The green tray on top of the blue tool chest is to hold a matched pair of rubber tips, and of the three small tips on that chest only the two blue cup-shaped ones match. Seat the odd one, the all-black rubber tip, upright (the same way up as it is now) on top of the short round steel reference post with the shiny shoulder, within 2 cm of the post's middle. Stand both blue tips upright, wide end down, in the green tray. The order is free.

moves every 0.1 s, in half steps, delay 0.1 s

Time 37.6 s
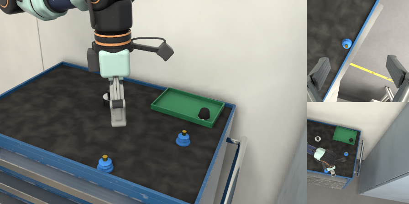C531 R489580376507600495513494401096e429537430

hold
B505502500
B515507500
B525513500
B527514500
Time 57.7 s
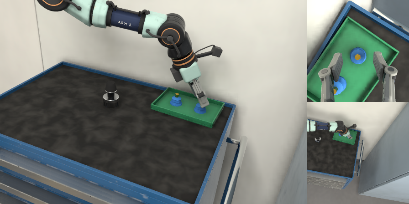C531 R543609450546588508518500402059e443539453

R457420493
R453424491
R453436491
R464450492
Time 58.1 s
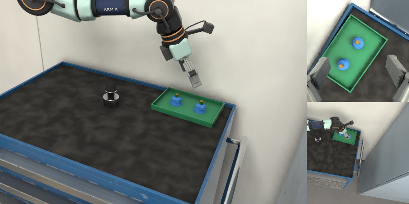C531 R534593449546588508518499402096e432543454

R478470496
hold
hold
hold
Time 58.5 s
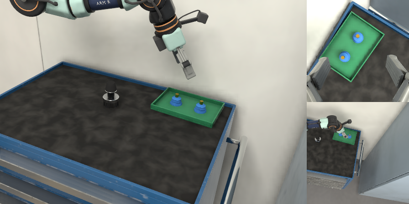C531 R530588448546588508518500402096e427544454

hold
hold
hold
hold
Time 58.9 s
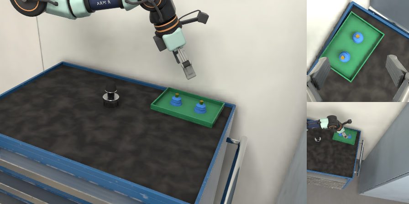C531 R530588448546588508518500402096e428544454

hold
hold
hold
hold
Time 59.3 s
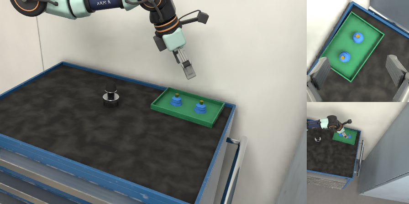C531 R530588448546588508518500402096e428544454

done
